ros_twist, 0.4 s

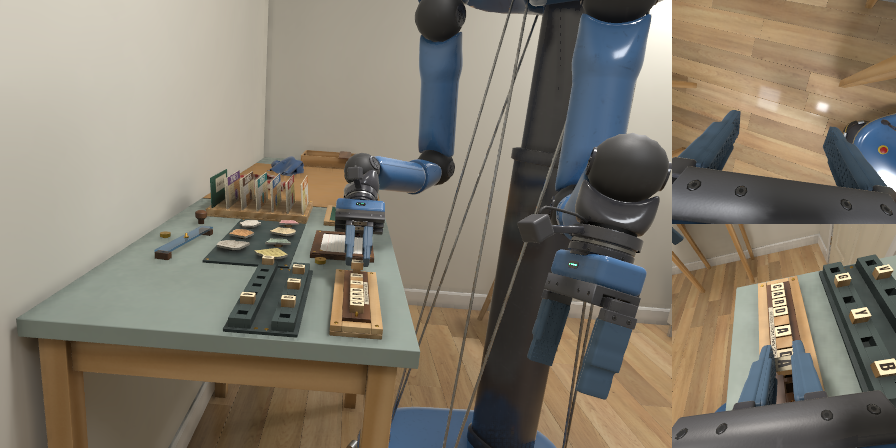R 415 22 67, 42 68 -61, 85 -53 0, 21. L 429 460 86, 31 9 -95, -45 -87 -23, 94. Base. Camera 896 736 348, -50 -83 -25, -86 50 7

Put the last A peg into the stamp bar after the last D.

right_twist: {linear: {x: 0.000, y: 0.000, z: -0.012}, angular: {x: 0.00, y: 0.00, z: 0.00}}
right_gripper: {position: 0.000}
left_twist: {linear: {x: 0.000, y: 0.000, z: 0.000}, angular: {x: 0.00, y: 0.00, z: 0.00}}
left_gripper: {position: 0.094}
cmd_vel: {linear: {x: 0.000, y: 0.000}, angular: {z: 0.000}}
